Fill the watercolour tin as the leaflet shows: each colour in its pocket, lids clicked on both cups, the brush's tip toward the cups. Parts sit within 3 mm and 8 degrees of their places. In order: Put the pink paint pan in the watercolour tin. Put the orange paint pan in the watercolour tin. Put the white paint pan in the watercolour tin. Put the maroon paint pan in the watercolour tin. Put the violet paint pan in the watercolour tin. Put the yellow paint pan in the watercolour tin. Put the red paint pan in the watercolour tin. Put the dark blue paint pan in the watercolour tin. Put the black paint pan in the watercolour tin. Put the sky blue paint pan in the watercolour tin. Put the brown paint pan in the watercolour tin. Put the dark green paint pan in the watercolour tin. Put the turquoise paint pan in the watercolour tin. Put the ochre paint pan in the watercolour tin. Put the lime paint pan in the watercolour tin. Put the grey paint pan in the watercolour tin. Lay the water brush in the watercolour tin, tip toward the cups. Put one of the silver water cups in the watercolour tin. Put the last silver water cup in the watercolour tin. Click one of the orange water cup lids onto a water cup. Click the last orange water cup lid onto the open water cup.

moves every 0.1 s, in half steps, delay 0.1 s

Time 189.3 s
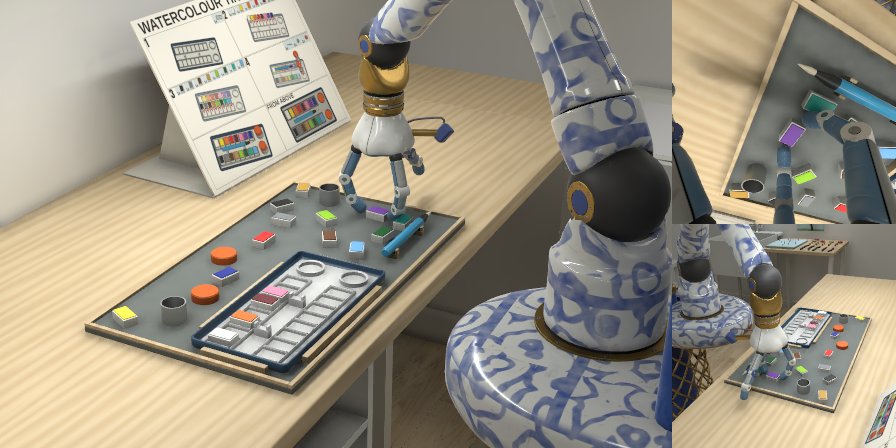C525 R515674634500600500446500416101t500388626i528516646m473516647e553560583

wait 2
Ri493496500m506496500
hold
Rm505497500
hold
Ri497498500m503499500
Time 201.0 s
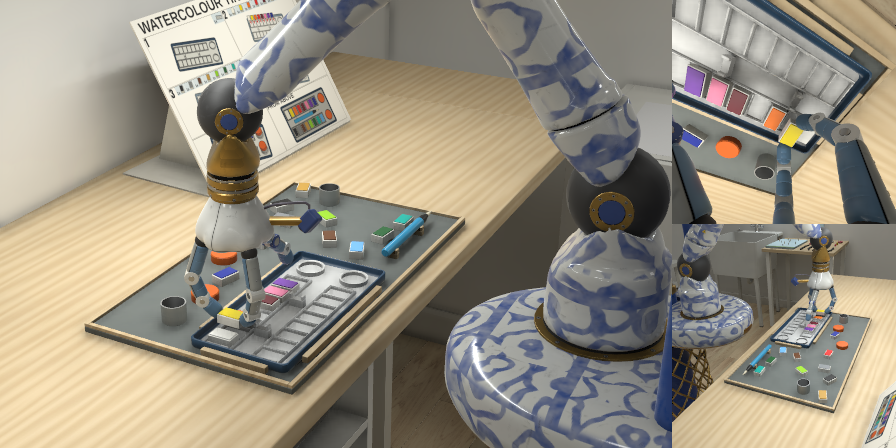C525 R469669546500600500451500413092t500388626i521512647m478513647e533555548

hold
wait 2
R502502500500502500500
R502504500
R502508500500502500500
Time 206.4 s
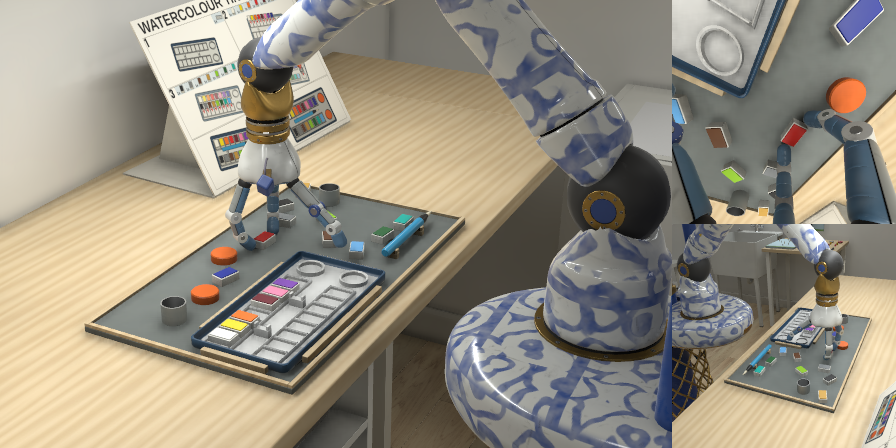C525 R475674607500600500413500549100t500388626i529517647m475514647e528565565

Rm503498500
hold
Ri496498499m502499499
Ri494498499m503499499
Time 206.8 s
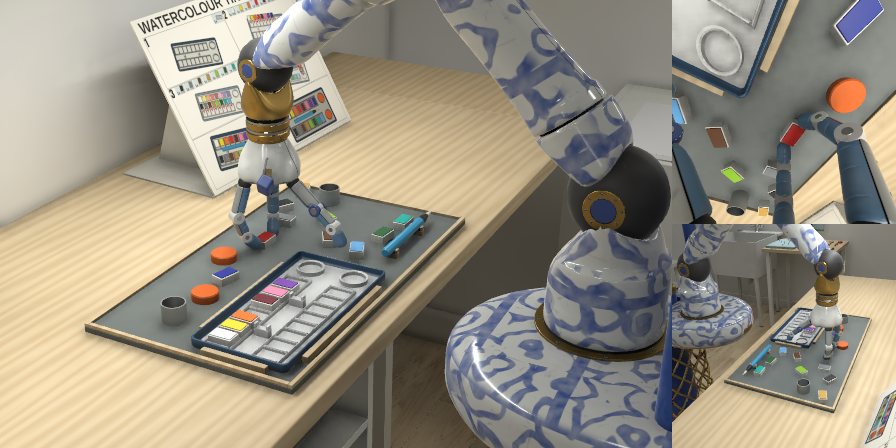C525 R475674607500600500413500549094t500388626i523513647m477513647e528564565

Ri493498498m504499498
Ri492499498m505499498
Rm507499498
Ri492500497m508499497
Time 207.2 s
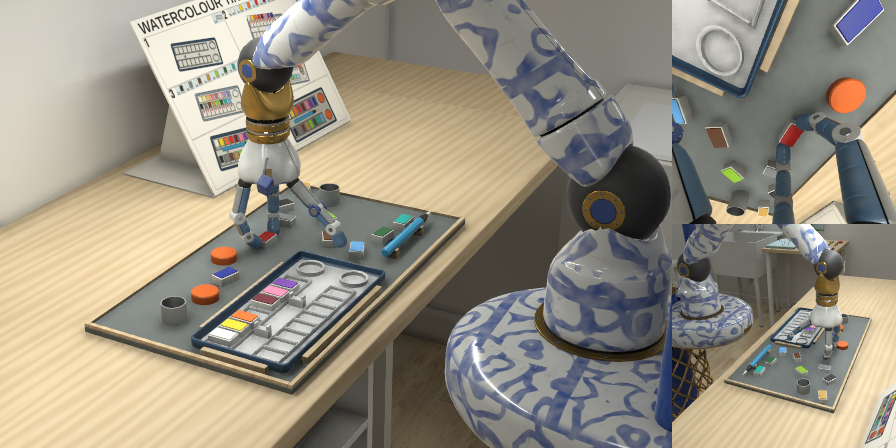C525 R475674607500600500413500549092t500388626i521512647m477512647e528564565

hold
hold
R500476500
R500454498500502502500
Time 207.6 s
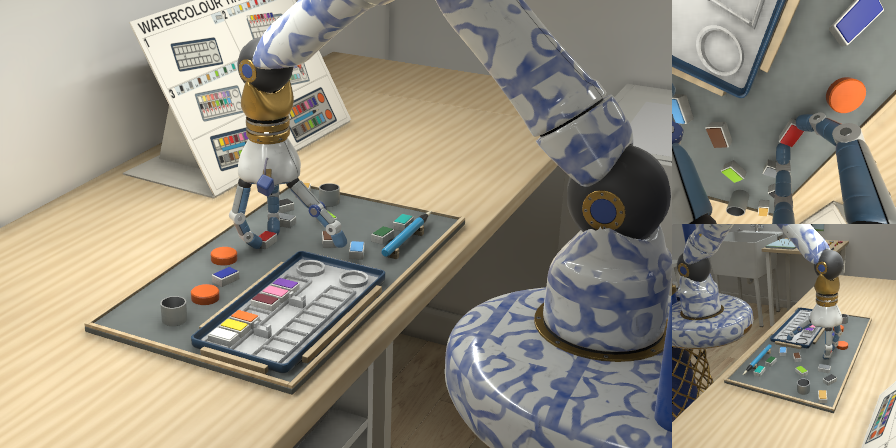C525 R475674607500600500413500549092t500388626i521512646m477512646e528565565

R501448482500514502500
R498458463500530500500
R495476442498546498500
R494490428498560500500
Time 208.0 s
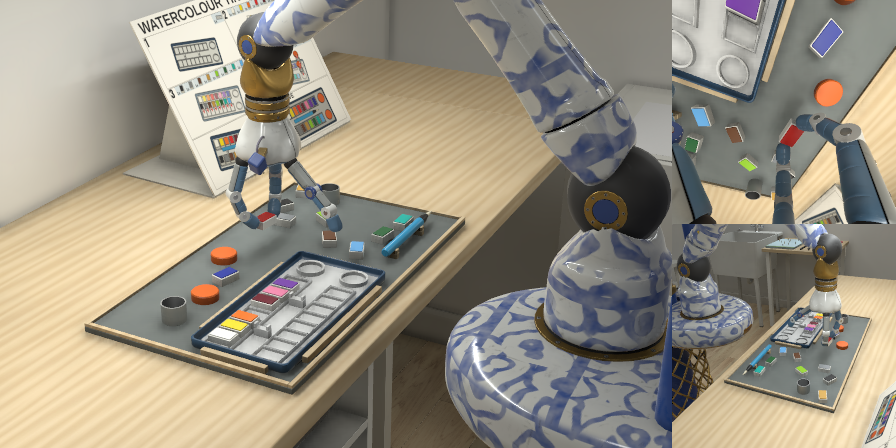C525 R475664602500600500421499561092t500388626i521512646m477512646e531560561

R495498422500566500500
R493500420500566500500
R493500420500566500500
R493500420500566500500
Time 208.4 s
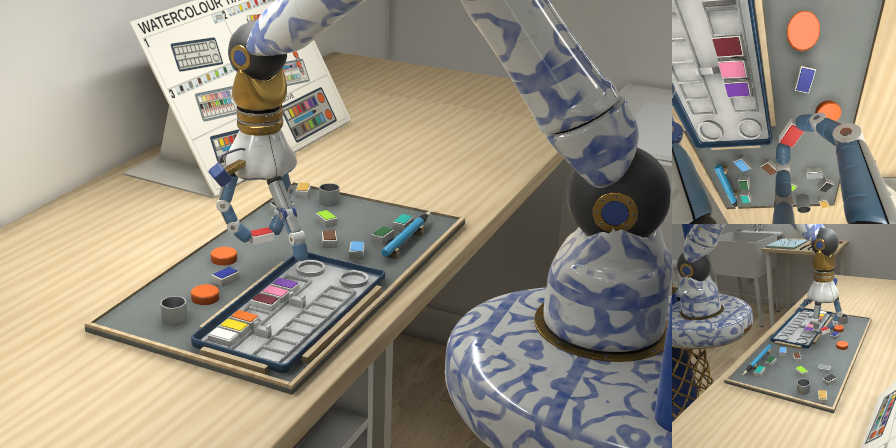C525 R474664586500600500457500590092t500388626i521512646m477512646e532556551

R495500420500566500500
R495500422500566500500
R495500422498566500500
R495500422498564500500
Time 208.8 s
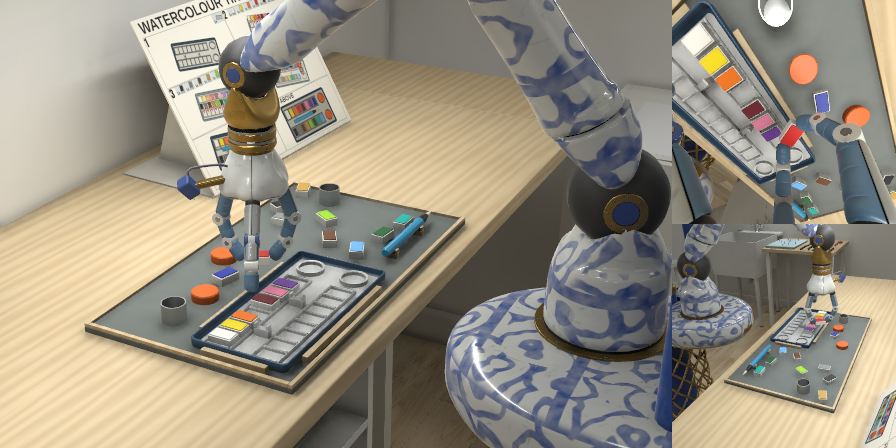C525 R473664567500600500510500600092t500388626i521512646m477512646e533554539

R495506430500558500500
R494514440500550500500
R497522457498536500500
R499524471498522500500
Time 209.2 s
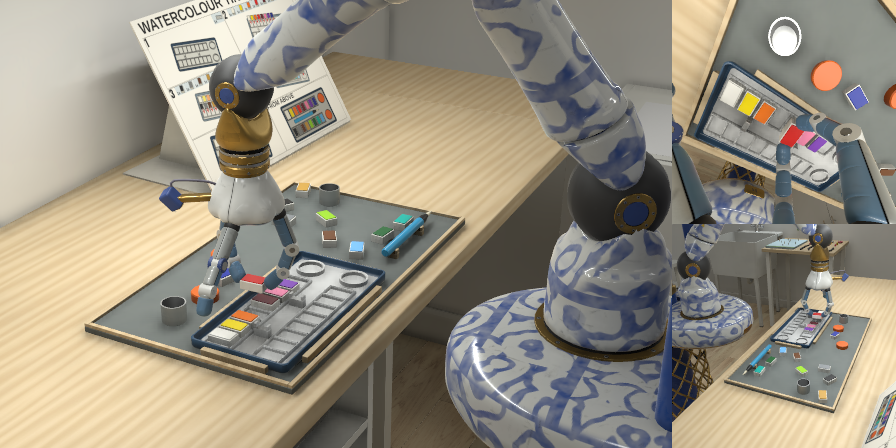C525 R472666555500600500542500591092t500388626i521512646m477512646e533554533

R498516486500512500500
hold
hold
hold
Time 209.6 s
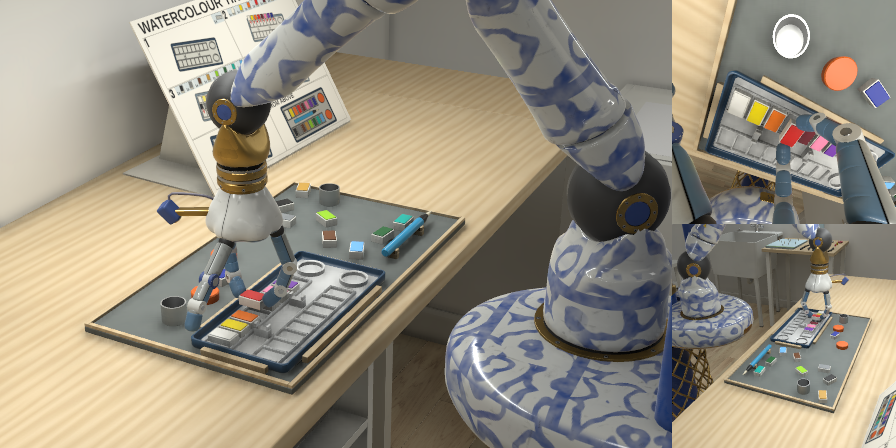C525 R471669553500600500549500587092t500388626i521512646m477512646e531555530

hold
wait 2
R502502500
R502506498
R502510498500498500500
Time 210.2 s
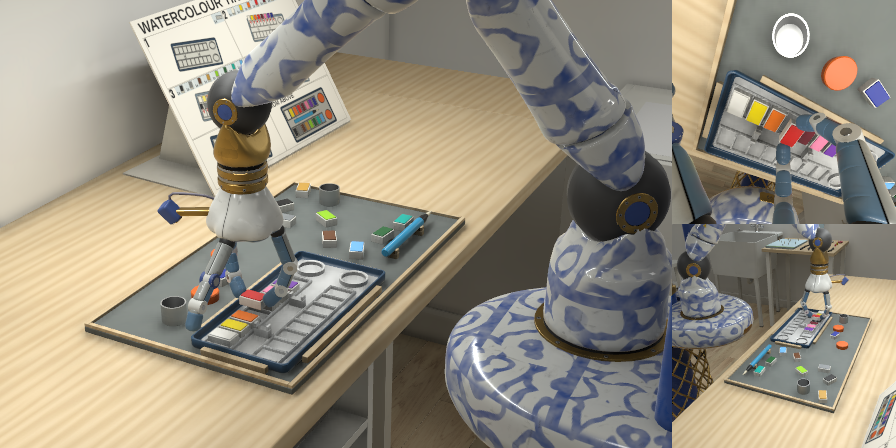C525 R472669553500600500549500587092t500388626i521512646m477512646e531555531

R502512500
R502512500
R500510500
hold
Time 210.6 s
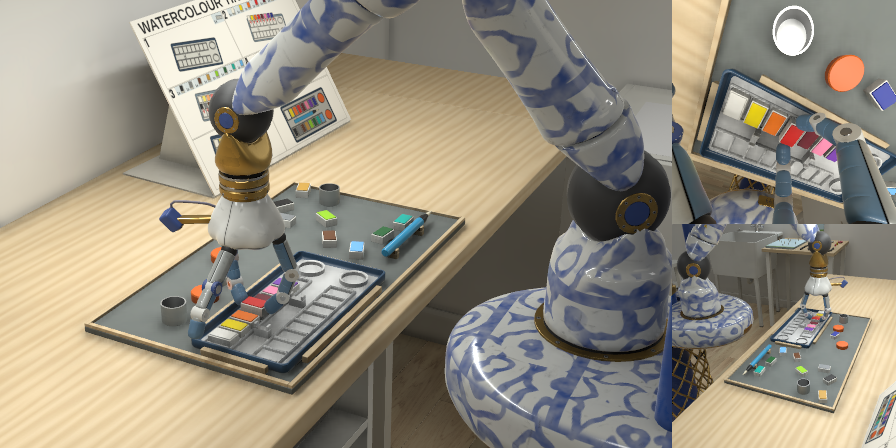C525 R472671553500600500548500588092t500388626i521512646m477512646e530556531

R500502500
hold
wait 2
Ri506503500m490506500
Ri509505500m490506499
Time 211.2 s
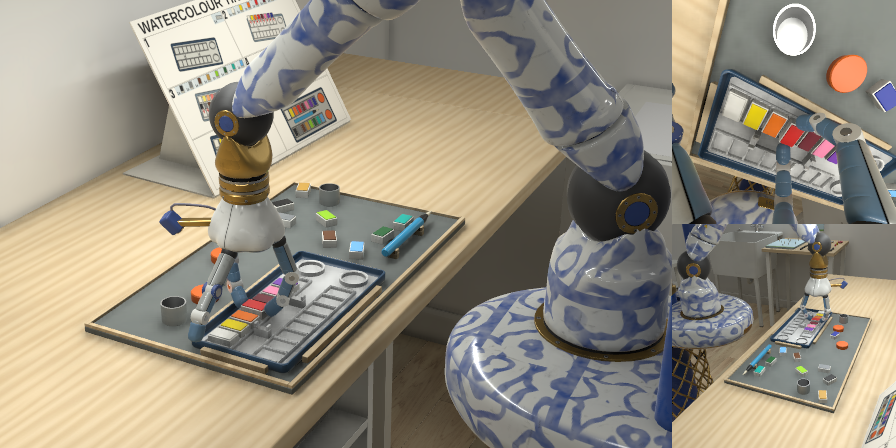C525 R472672553500600500548500588092t500388626i521512646m477512646e530556531

Ri510506500m491505499
Ri503502500m495503500
Ri498499501m500500501
Ri495496501m502499501
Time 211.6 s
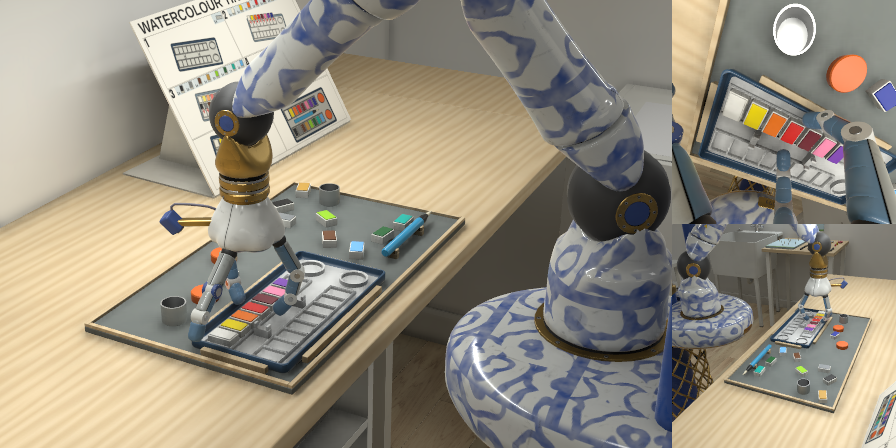C525 R472672553500600500548500588105t500388626i528516646m468518646e530556531

Ri492494501m503498501
Ri496497500
Ri500500499m501500500
Rm501500500
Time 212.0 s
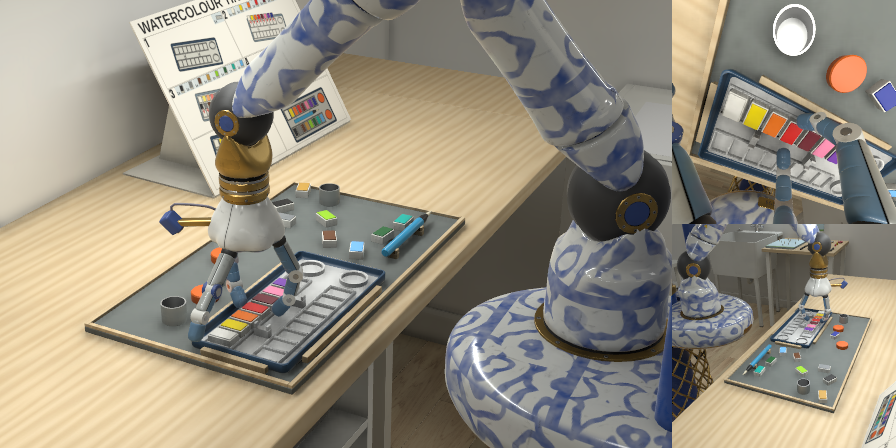C525 R472672553500600500548500588098t500388626i522512647m470517647e530556531

Ri502502500
Ri502502500
Ri498499500m508496500
hold
hold
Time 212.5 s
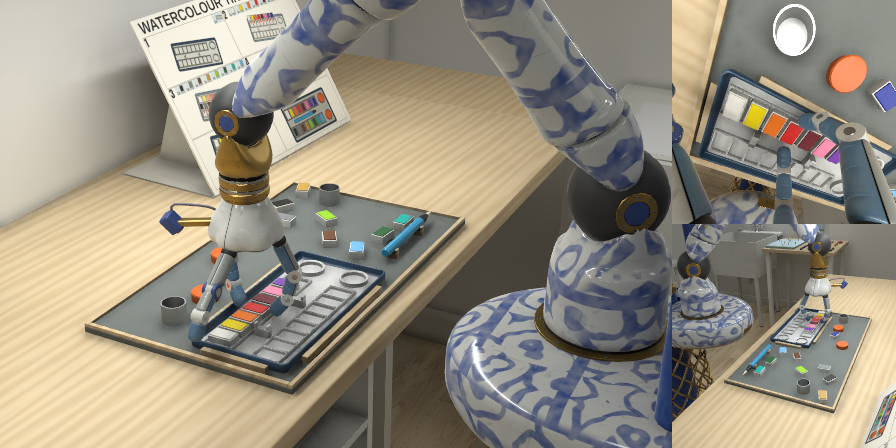C525 R472672553500600500548500588095t500388626i522513646m476514647e530556531

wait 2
Rm501499500
Rm502499499
Rm503498499
Rm503498499
Rm503498500
Ri499500501m502499500
hold
Ri498500501m501501500
Ri501502500m491506500
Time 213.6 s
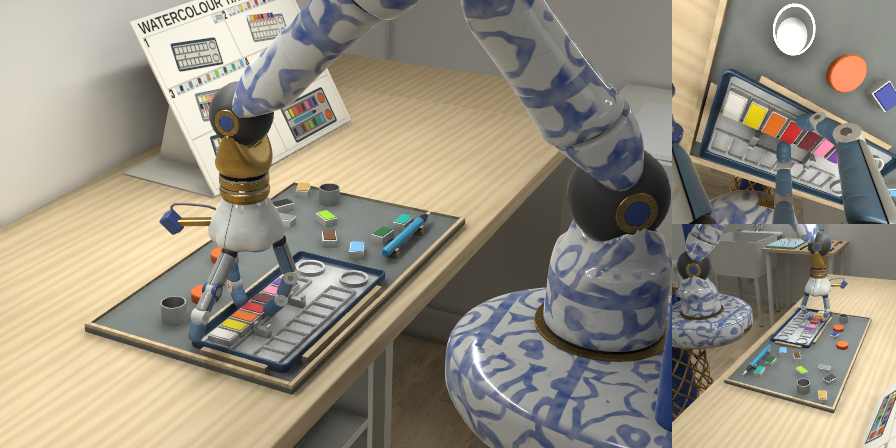C525 R472672553500600500548500588091t500388626i522512647m479512647e530556531

Ri503502500m491506499
Ri504503500m491505499
Ri502501500m495503500
Rm498500500
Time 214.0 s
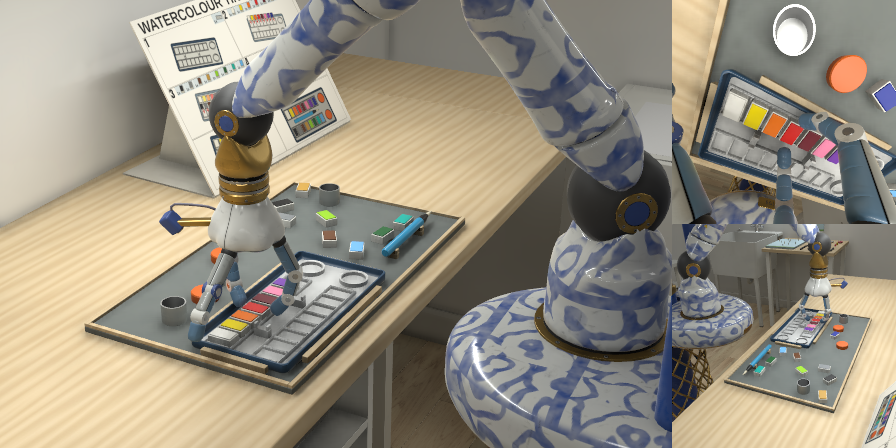C525 R472672553500600500548500588100t500388626i524514647m471517646e530556531

Rm500500501
hold
Ri500500499
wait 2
R500476500
R500454502500498500500
R498456510500486500500
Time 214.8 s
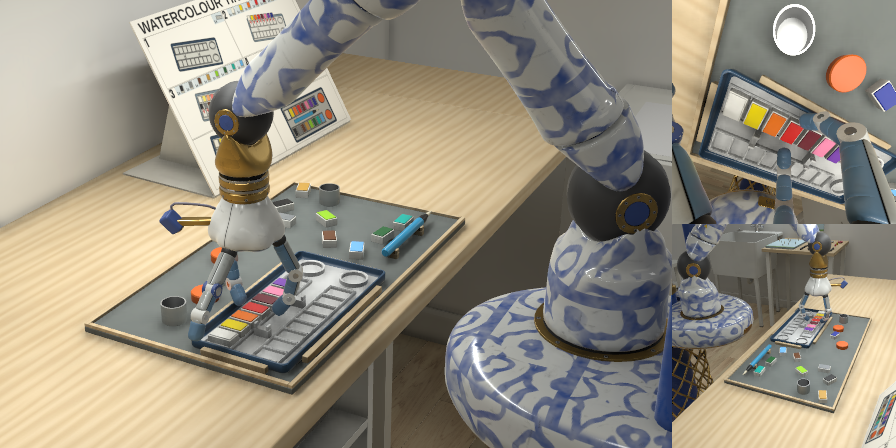C525 R472670553500600500548500588101t500388626i524515646m470517647e531556531

R494472521500470500500
R491486533500454500500
R490494539500440500500
R487500542500434500500
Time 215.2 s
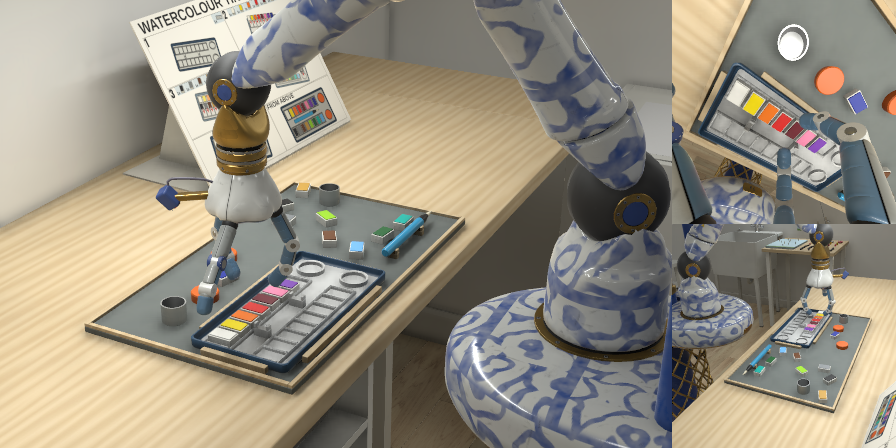C525 R471664557500600500530500595101t500388626i524515646m470517647e533554533

R485500544500434500500
R487500544500436500500
R489500543500436500500
R487500542500434500500
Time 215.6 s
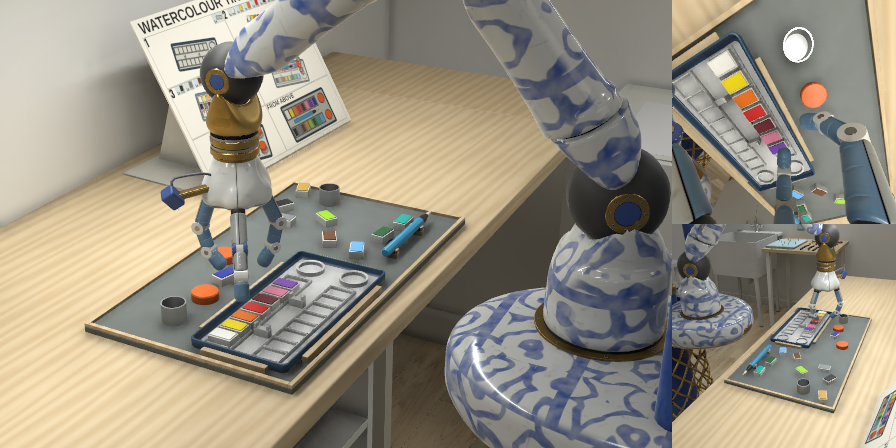C525 R468664567500600500477500597101t500388626i524515646m470517647e530556541

R487500542500436500500
R490504539500442500500
R491508533500452500500
R492512523500464500500
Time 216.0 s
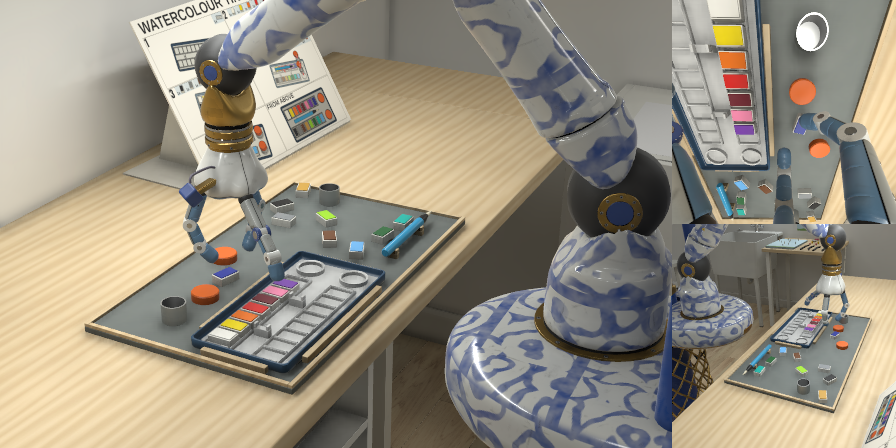C525 R465664575500600500438500578101t500388626i524515646m470517647e528558548

R495514515500476500500
R498508510500488500500
hold
R500500500
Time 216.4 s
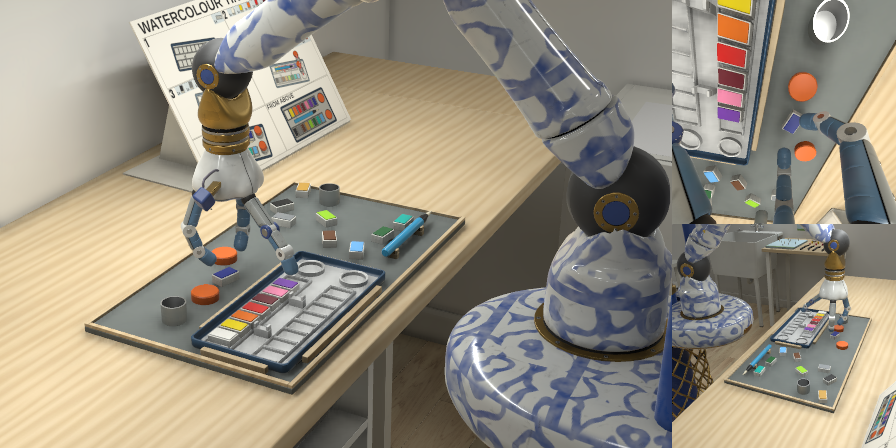C525 R464666578500600500427500568101t500388626i524515646m470517647e527560550

hold
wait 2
R500510500
R498522500
R498530500
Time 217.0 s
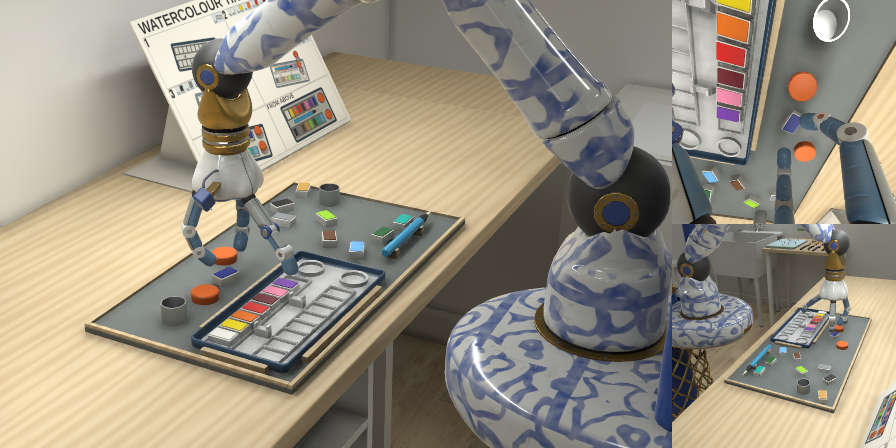C525 R464667578500600500427500568101t500388626i524515646m470517647e527560550

R498530500
R500524500
R500516500
hold
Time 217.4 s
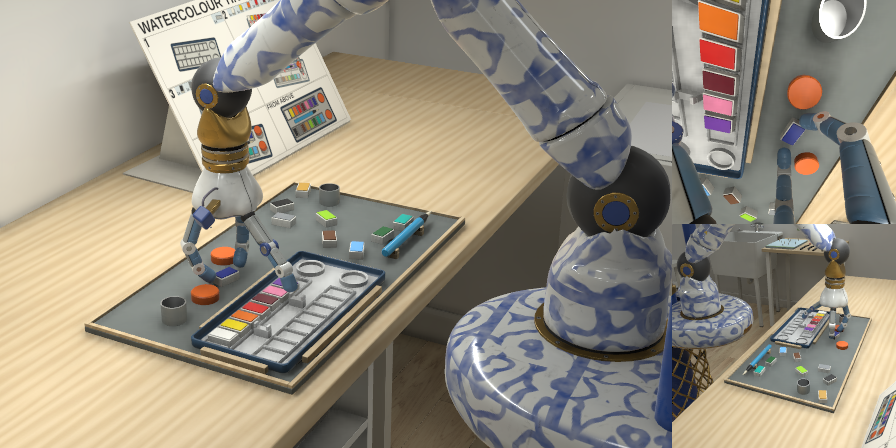C525 R464673578500600500427501568101t500388626i524515646m470517647e524562551

hold
hold
R500500500500502500500
Ri497498500m509495500
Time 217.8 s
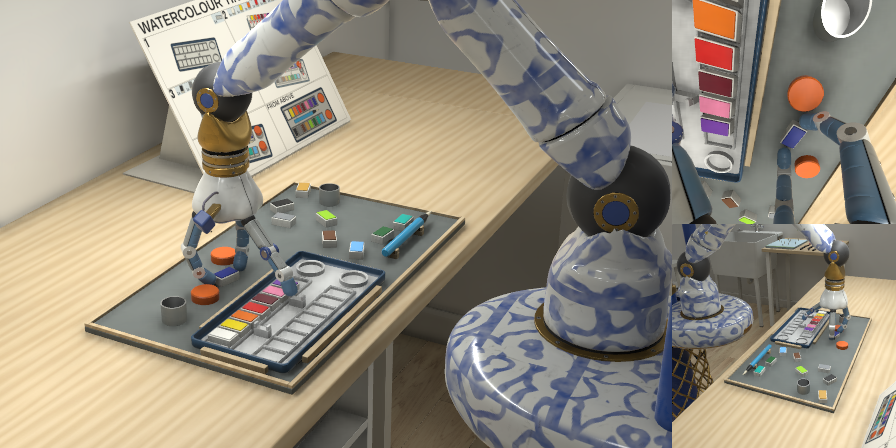C525 R464674578500600500427500568101t500388626i524515646m470517647e524563551

hold
hold
hold
Ri497499500m504497499
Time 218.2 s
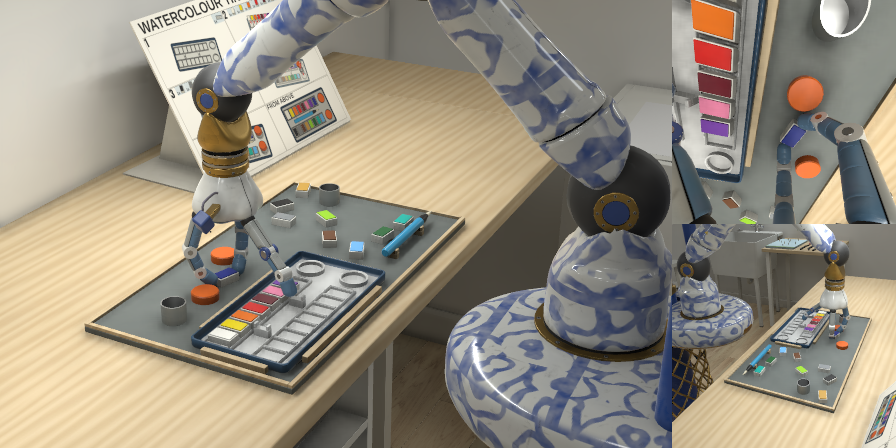C525 R464674578500600500428500569094t500388626i523513647m477513647e524563551

Ri496498500m505497498
Ri494498500m506497497
Ri493497499m507498497
Ri493498498m507499497
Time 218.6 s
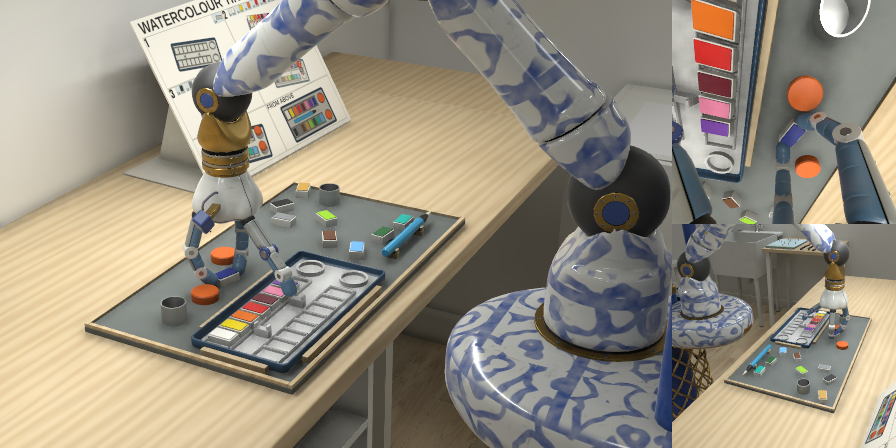C525 R464674578500600500428500569092t500388626i522512648m478511646e524563551

Ri492498496m507501497
hold
hold
hold
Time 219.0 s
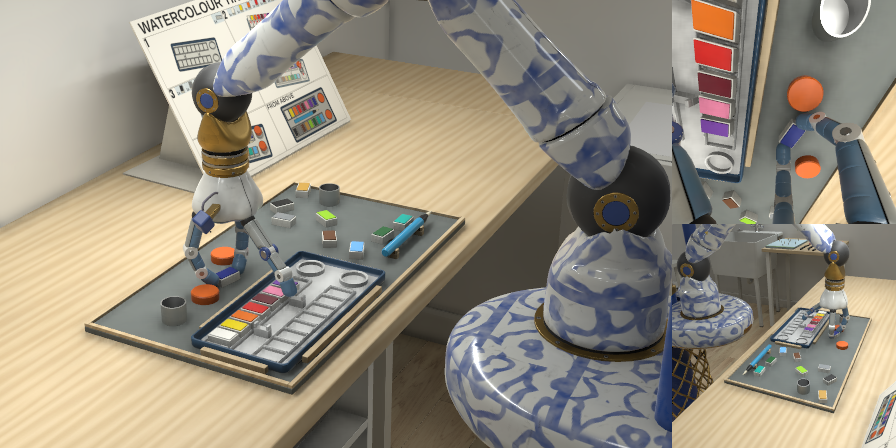C525 R464674578500600500428500569092t500388626i522511647m478512646e524563551

R500476500
R502454500500502500500
R511448498500516500500
R519458495500534500500
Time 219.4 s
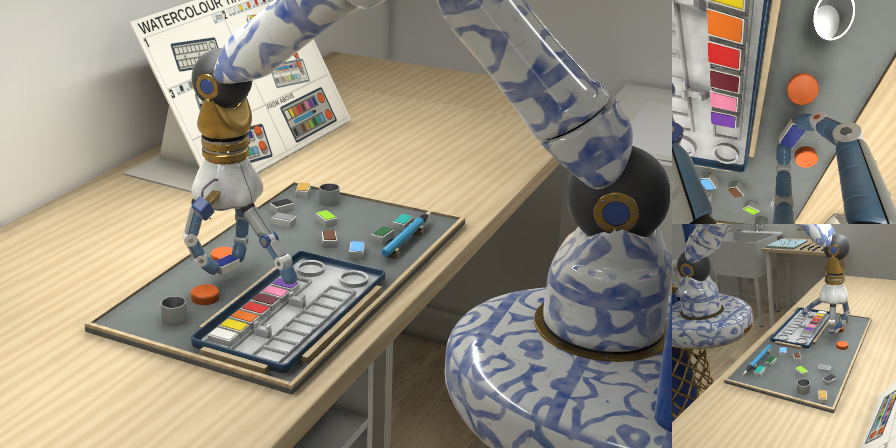C525 R465667578500600500431500572092t500388626i522511646m478512646e527560549

R529476495500554500500
R539490494500568500500
R542498493500574500500
R542500493500574500500
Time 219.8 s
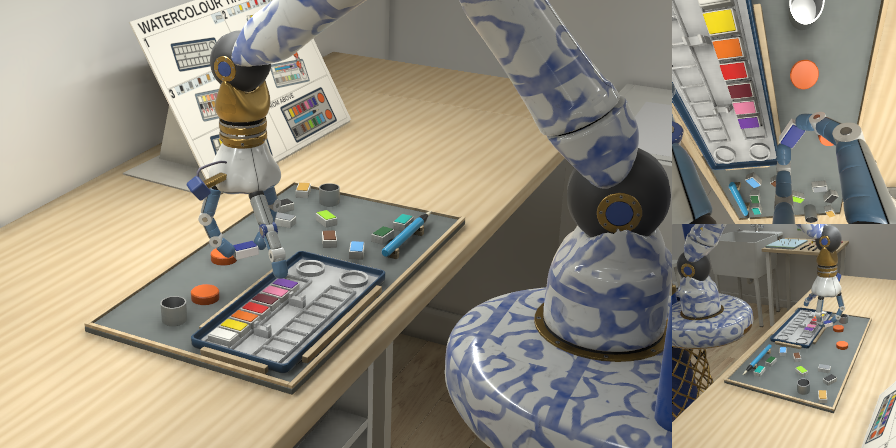C525 R471664577500600500463500593092t500388626i522511646m478512646e531556546

R542500491500574500500
R540500492500572498500
R536508492500566498500
R529516495500556500500
